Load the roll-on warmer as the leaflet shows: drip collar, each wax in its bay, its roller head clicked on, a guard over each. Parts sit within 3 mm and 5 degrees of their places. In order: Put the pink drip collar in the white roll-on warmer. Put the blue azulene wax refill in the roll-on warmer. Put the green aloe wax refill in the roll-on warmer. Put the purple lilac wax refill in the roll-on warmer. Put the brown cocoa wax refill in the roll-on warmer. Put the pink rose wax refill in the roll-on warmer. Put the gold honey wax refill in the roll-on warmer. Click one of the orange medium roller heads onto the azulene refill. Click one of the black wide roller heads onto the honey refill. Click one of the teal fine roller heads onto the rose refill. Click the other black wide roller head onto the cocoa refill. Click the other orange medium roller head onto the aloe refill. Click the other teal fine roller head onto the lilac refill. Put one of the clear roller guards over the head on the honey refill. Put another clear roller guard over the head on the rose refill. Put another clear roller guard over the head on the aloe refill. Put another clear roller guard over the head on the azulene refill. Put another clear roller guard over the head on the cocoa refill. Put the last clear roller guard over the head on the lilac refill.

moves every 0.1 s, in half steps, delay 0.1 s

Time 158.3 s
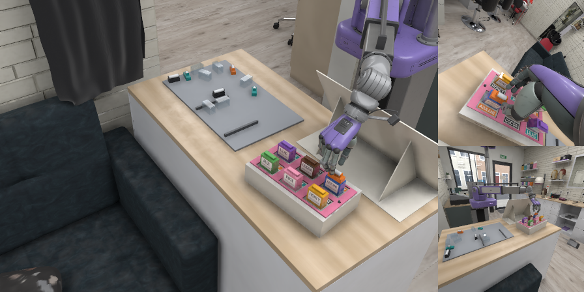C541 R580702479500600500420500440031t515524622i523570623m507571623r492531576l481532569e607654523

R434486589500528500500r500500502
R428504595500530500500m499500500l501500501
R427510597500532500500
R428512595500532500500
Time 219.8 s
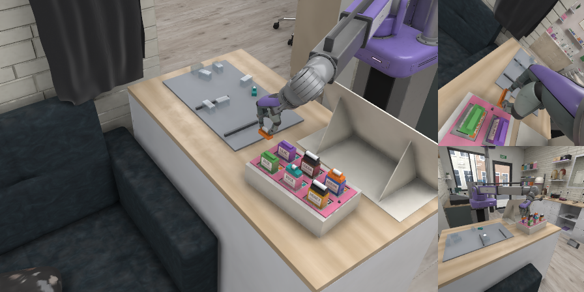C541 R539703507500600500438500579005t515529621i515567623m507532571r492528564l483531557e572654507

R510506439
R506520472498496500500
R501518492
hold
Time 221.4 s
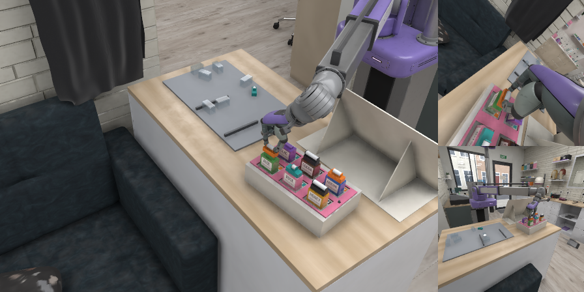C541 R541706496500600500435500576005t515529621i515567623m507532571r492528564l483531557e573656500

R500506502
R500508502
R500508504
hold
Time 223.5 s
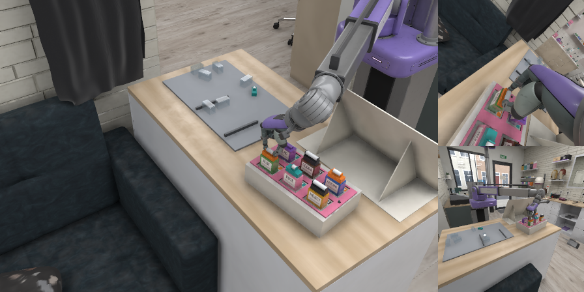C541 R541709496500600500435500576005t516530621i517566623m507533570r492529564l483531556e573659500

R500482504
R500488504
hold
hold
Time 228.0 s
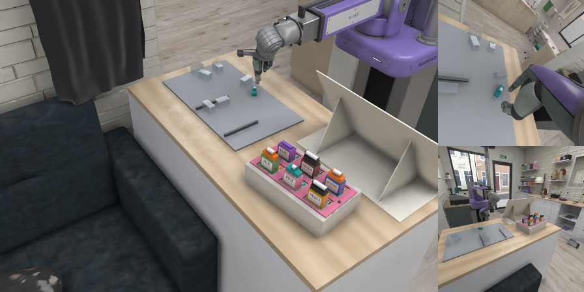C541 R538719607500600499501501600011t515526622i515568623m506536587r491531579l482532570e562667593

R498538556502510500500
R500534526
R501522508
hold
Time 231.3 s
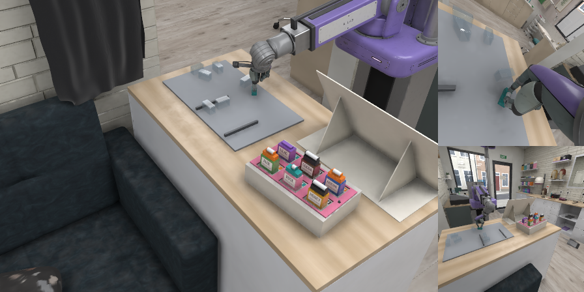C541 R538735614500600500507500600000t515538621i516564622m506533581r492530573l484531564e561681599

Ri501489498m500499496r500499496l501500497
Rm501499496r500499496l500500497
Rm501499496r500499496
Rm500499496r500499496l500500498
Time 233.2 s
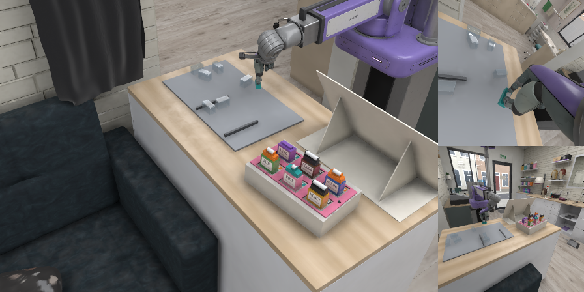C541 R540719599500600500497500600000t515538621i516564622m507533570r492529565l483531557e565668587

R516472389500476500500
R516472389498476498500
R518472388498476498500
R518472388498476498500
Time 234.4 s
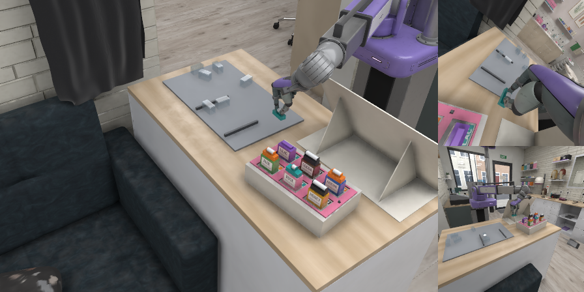C541 R551701528501600501447499585000t515538621i516564622m507533570r492529565l483531557e582652525

R515494403498478500500
R514514417498482500500
R508530447498488500500
R502534478
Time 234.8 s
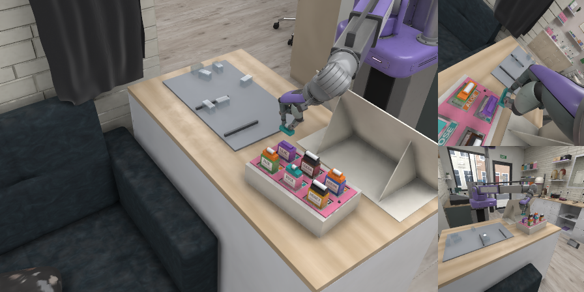C541 R554701510500600501436499577000t515538621i516564622m507533570r492529565l483531557e585652513

R500524498
hold
hold
hold
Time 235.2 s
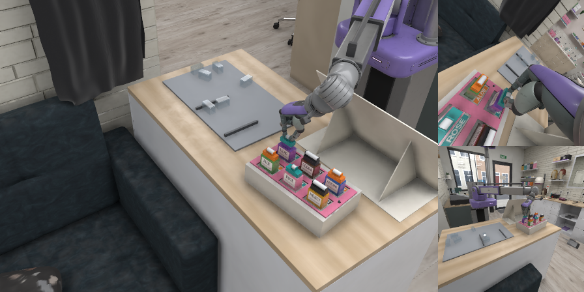C541 R555706506500600501435500576000t515538621i516564622m507533570r492529565l483531557e586656511

hold
hold
R500496504
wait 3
R502500504500498500500
R502504504
R502506504500498500500
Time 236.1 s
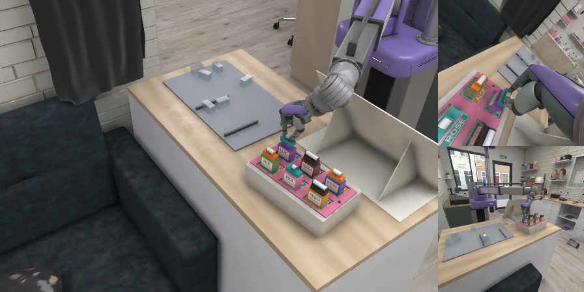C541 R555706507500600501434500575000t515538621i516564622m507533570r492529565l483531557e586657511

R500508502
R500508502
R500508504
R500506504
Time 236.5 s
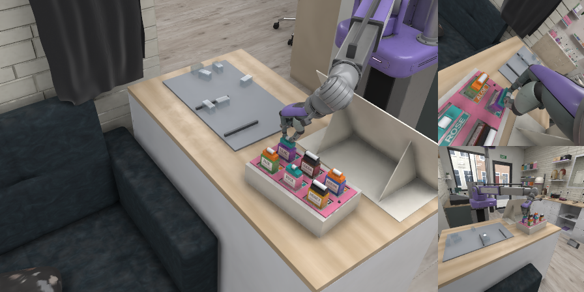C541 R555707507500600501434500575000t515538621i516564622m507533570r492529565l483531557e586658511

hold
hold
Rt502519491i503482495m500500501l501500501
R500508502t503526487i504475491
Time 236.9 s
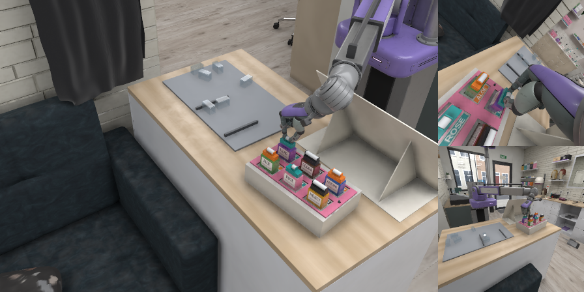C541 R555708507500600500434500575000t515538621i516564622m507533570r492529565l483531557e586658511

R500514502t504526487i505474491r500500498
R500518504t503527487i504471490m500500499
R500524504t504527487
R500528504
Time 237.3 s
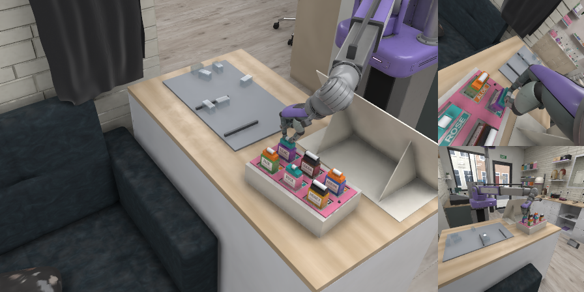C541 R555709507500600500434500575000t516539620i516563622m507533570r492529564l483531557e586659511

R500532502
R498530502
R498530502
R498528502
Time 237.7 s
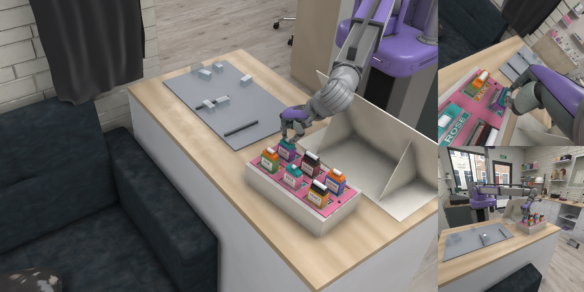C541 R555710507499600500434500575000t516539620i517564623m507533570r492529564l483531557e586660511

R498518502
R498504502
R498494502
R498488502
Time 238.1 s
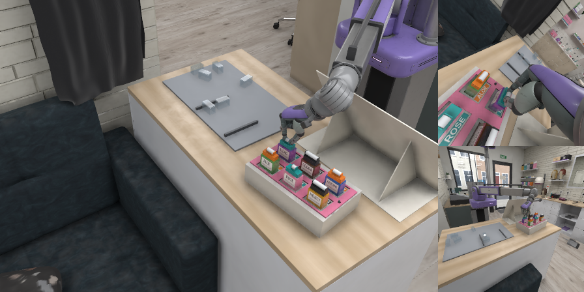C541 R555709507500600500434500575000t516539621i517563622m507533570r492529564l483531557e586660511

R500484502
R500482504
R500488504
Rt504529485i504473490
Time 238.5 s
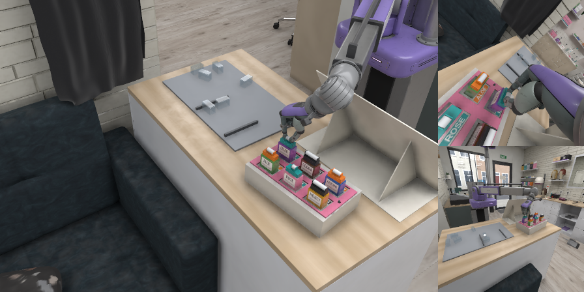C541 R555707507500600501434500575000t515538621i517563622m507533570r492529564l483531557e586658511

hold
hold
hold
R500504502
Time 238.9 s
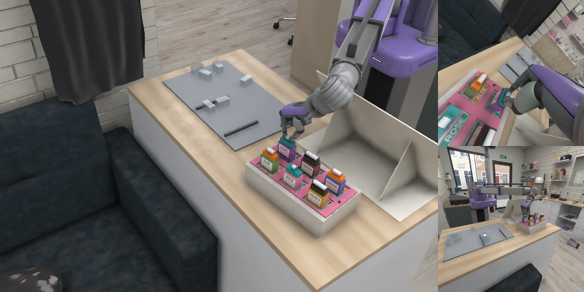C541 R555707507500600501434500575000t515539621i515564622m507533570r492529564l483531557e586657511

R500512502
R500514502
R500510504t503521490i504478493l501500500
Rt501507497i501492498r500500499l501500500
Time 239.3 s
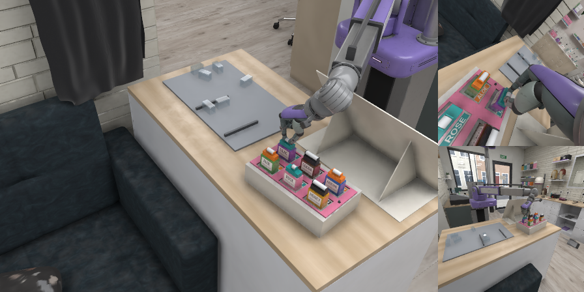C541 R555709507500600501434500575000t515539621i516564622m507533570r492529564l483531557e586660511

Rt500499500i499500500r500500501l500500501
Ri499500500r500500501l500500501
Rt500499500i500501500r500500499
Rr500500499
Rt501497500i500503500
Rt501491500i500506500m500500504r499500503l500500502
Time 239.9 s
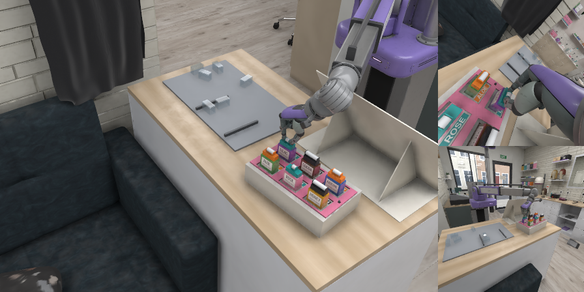C541 R555709507500600501434500575000t515537621i515566623m507533570r493529565l483531557e586660511

Rt500488501m500501505r499501506l499500505
Rt500487501i500502500m499502511l500499507
R500498502t500489502m499501506l500501508
R500486504t500491502r500501503l500501505
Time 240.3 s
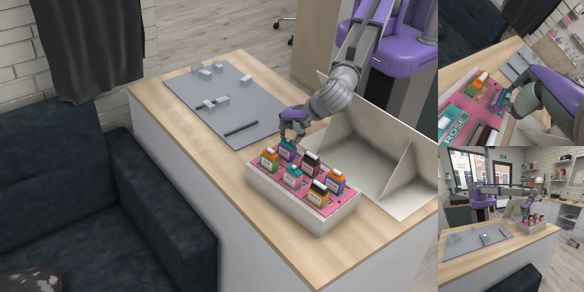C541 R555709507500600501434500575009t515528621i515570623m507534578r492530571l483530563e586660511

R497470512500496500500t500501500i500496499m500502507r499502506l500502507
R488458535500490500500t501516497i501487498m500501505r500501503l500501503
R480454560500484500500t500503500i500501500m500501503r500501503l500501502
R474458582498480500500m500501503l500501502
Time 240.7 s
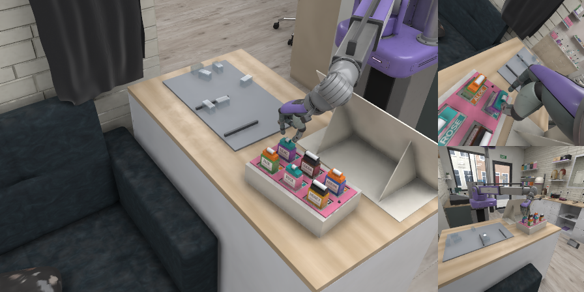C541 R553704511500600501430500572003t516531621i516563622m506535584r492531576l482532568e586654519

R470466592498476500500i499507501
R470470590500476500500
R472472582500478502500
R478480564500484502500
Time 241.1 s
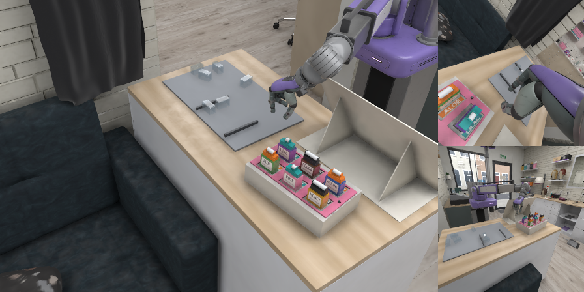C541 R548698526501600500421501561012t515526622i515570623m506536587r492532578l482532570e584650535

R485488543500490502500
R494494523500494500500
R497496510
hold
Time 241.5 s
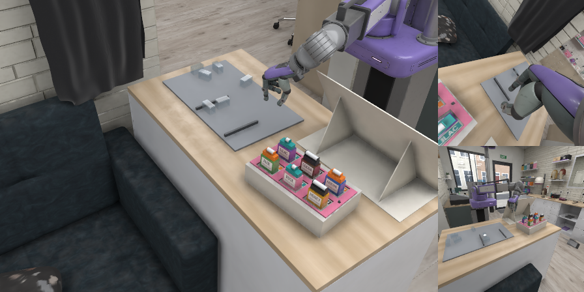C541 R545695536500600500415500553012t515526622i515570623m506536587r492532578l482532570e583647546

hold
hold
Rt500498500i500502500
Rt500491501i501510500m499506510
Rt500480502i504518500m498523527
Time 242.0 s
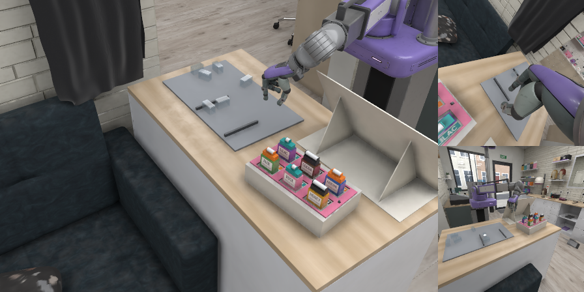C541 R545695536500600500416500554018t515523623i515574623m506537590r492532578l482532570e583647546

Rt500473501i506522499m499550534
Rt500475499i507523496m501557524
Rt500483497m502539508
Rt500492498m501523499
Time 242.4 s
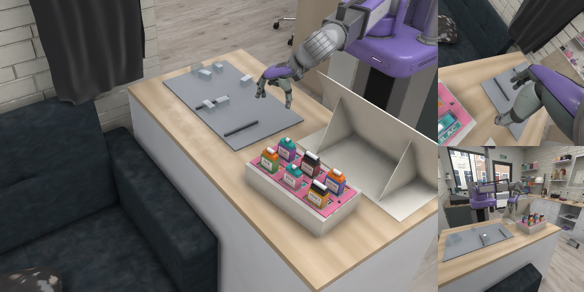C541 R545695536500600500416500554084t515495623i522599621m505591624r492532578l482532570e583647546

Ri501503499
hold
R496490506
R491476511500496500500
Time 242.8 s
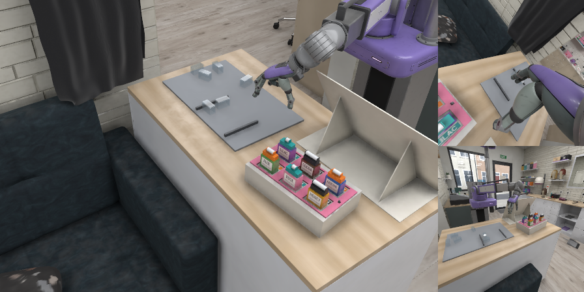C541 R544694536500600500416500554093t515490622i524604619m506605623r492532578l482532570e583647546

R472476528500490500500
R447494552500482500500
R429514571500478500500t500504500i500497501m500495500
R422524582500474500500t500508500i500494502m500492500
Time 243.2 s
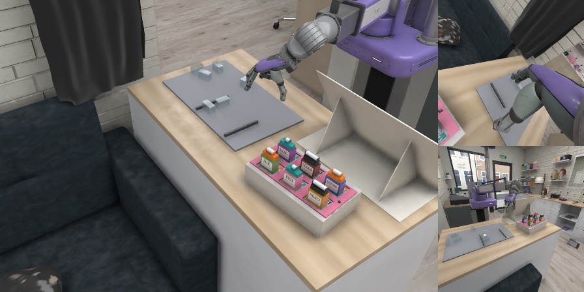C541 R535693545501600500410500544093t515491622i524603619m506604623r492532578l482532570e576646556

R424528584500472502500t500510500i500491502m500489500
R424528588500470502500t500510500i500490502m500489500
R426530591498470502500t500510500i500492502m500489500
R430528593498472502500t500511500i500493501m500490500
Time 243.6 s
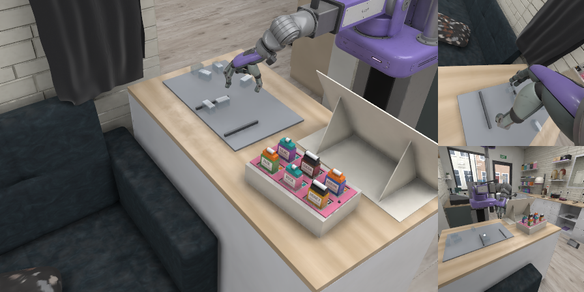C541 R519699562501600500403500525072t515504622i524592622m506590623r492532578l482532570e565651576

R435528597500472502500t500510500i500492501m500490500
R439530601500470500500t500507500i500490500m500489500
R445530602500470500500t500505500i500489500m500490500
R453528606500472502500t500505500i500490500m500496500
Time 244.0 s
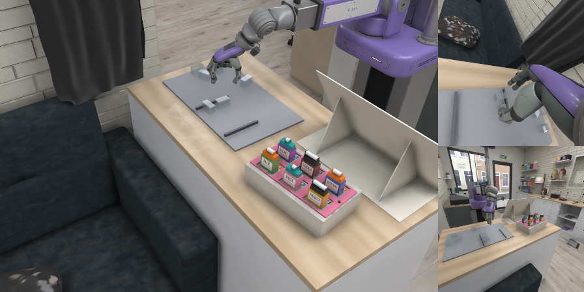C541 R508705579501600500400501506051t515514622i524582623m506578623r492532578l482532570e558655592

R461528607500472502500t500506500i500495500m500497500
R470528610500472502500t500499500i500499500m500499500
R480528616500472502500t500504499i500496500m500494499r500499498l501500499
R492528615500472500500t500498500i500499500m500499500r500499500l500500501
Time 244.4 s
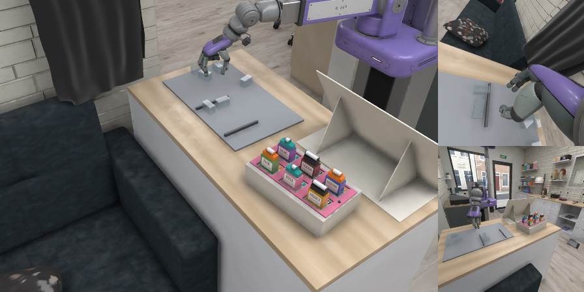C541 R500711601500600500401500486042t515517622i524575623m506574623r492532578l482532570e551660614

R500526614500472500500t500501500i500499500
R508526614500474500500t500501500i500499500m500501501l500500501
R514524617502474502500t501513497i500494499m500494499r500500497l501500499
R516524617502474500500t500501500i500501500m501500500r499500500l501500500
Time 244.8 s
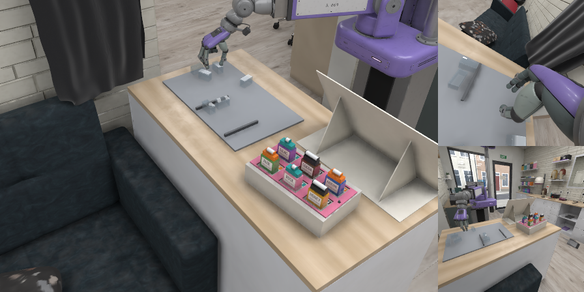C541 R500717628500600500406500465034t516522621i524571623m506571623r492531578l482532570e550666643

R514526613502474500500t499500500i500502500m500502500
R513524605500476500500t499497501r500500501
R510526588500480500500
R508530558502488500500
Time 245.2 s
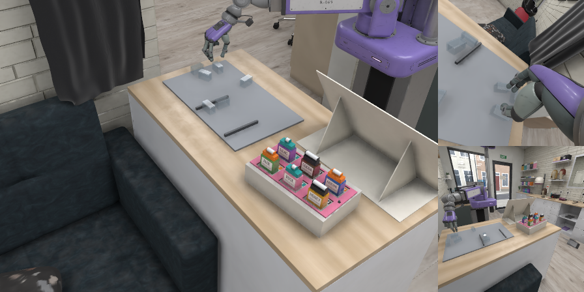C541 R503722649500600499413499450036t515522622i524573623m506573623r491531578l482532570e550671664

R504526528502494500500
hold
hold
hold
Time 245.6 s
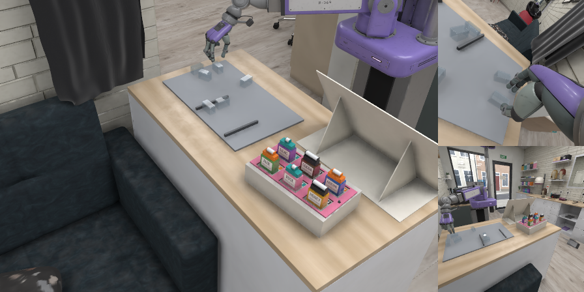C541 R503726653500600500415499448036t515522622i524573623m506573623r491531578l482532570e550673667

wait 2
R502500498
hold
R502500498
hold
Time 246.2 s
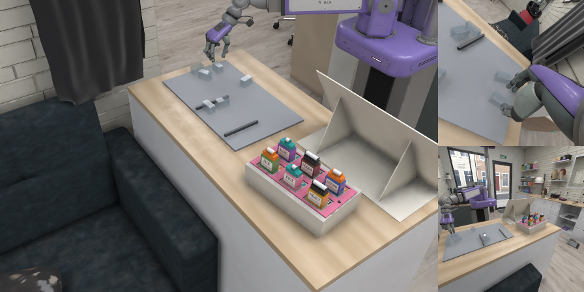C541 R504726652500600500415500448036t515522622i524573623m506573623r491531578l482532570e550673667

hold
hold
R500516500500498500500
R500534500
R500544500500498498500
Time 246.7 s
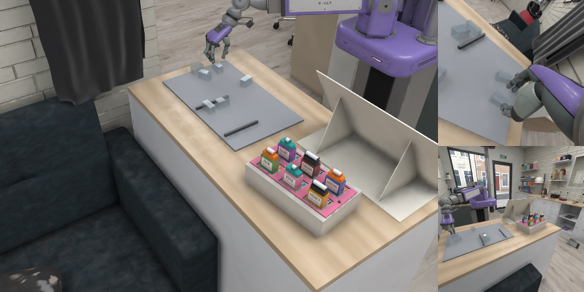C541 R504729652500600500415500447036t515522622i524573623m506573623r491531578l482532570e550676667

R502540500
R502524500
hold
hold
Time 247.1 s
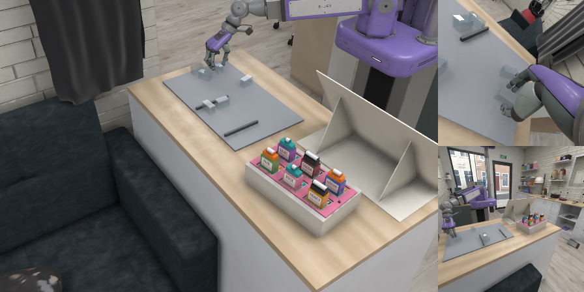C541 R504735652501600500415500447036t515522622i524573623m506573623r491531578l482532570e549681667

R500498500t500502500m500499500
Rt500505500i500497500m500496500
hold
Rt500504500i500496500m500496500
Rt500503500i500497500m500496500
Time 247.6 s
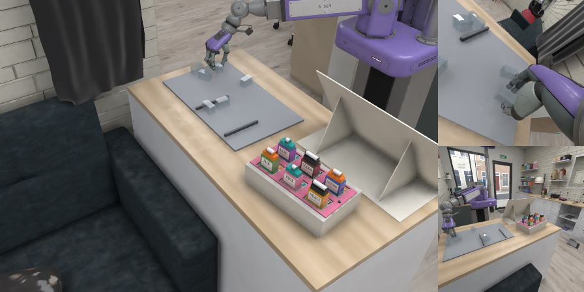C541 R504735652501600500415500447027t515527622i524570623m506569623r491531578l482532570e549681667

Rt500503500i500496500m500496500
Rt500503500i500496500m500496500
Rt500504500i500496500m500496500
Rt500499500i500496500m500501500
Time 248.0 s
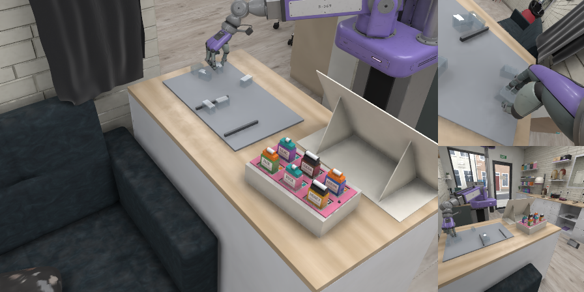C541 R504735652501600500415500447022t515529622i524566623m506565623r491531578l482532570e549681667

Rt500504499i500499500m500499499r500500499
Rt501508497i499498499m500496498r500499496l501500497
Rm500496499l501499496
Rt501508498i500496499m500495499r500499496l502499496
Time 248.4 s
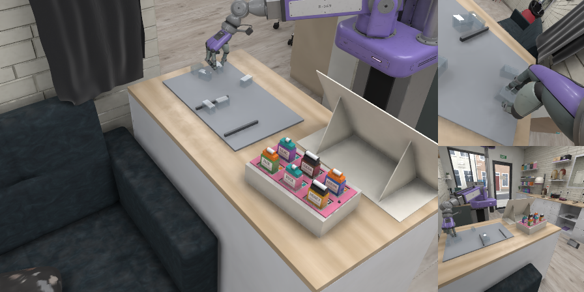C541 R504735652501600500415500447021t515530621i523566623m506565623r492530576l482532567e549681667

Rr500499496l501499496
Rt500507499r500499496l501499496
Rr500499496l501500497
Rt500508498m500496499r500499496l501500497
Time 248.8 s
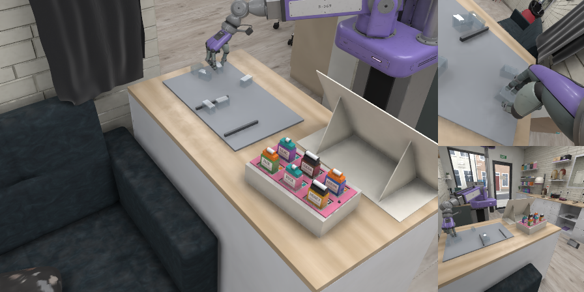C541 R504735652501600500415500447020t515529622i524565623m506564623r492529572l483530563e549681667

Rr500499496
R500490500
R500472496r500500497l500501499
R502456478
R504446450500498500500
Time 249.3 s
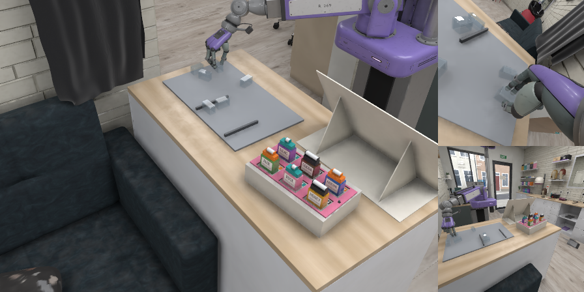C541 R504731651500600500415500447020t515529622i524565623m506565623r492529568l483531559e550677665

R507448423r500500497
R507462399498498500500
R508476389498496498500
R508480387498496498500
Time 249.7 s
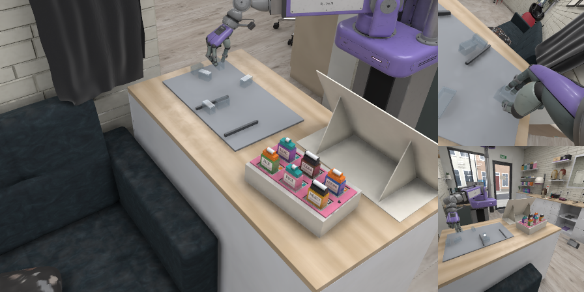C541 R505723637501600500416500446020t515529622i524565623m506565623r492529567l483531559e551671655

R510480387496496498500
R512482387
R512480387496496500500
R512480387
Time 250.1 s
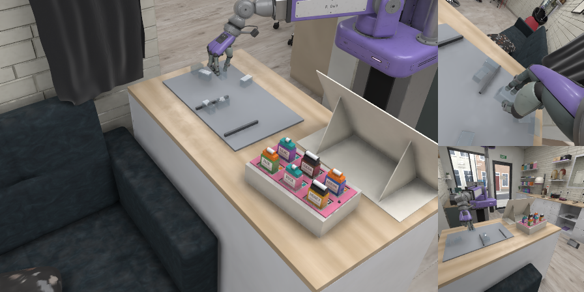C541 R507719614502600499417501444020t515529622i524565623m506565623r492529566l483531559e551668637

R514480389496496498500
R516480389
R518480388496496498500
R518478388
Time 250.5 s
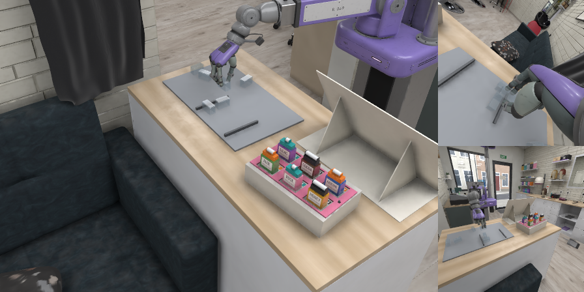C541 R510715588503600497419501442020t515529622i524565623m506565623r492529566l483531559e553664615

R518478390498496498500
R522478390496496498500
R524480390496496498500
R527478392
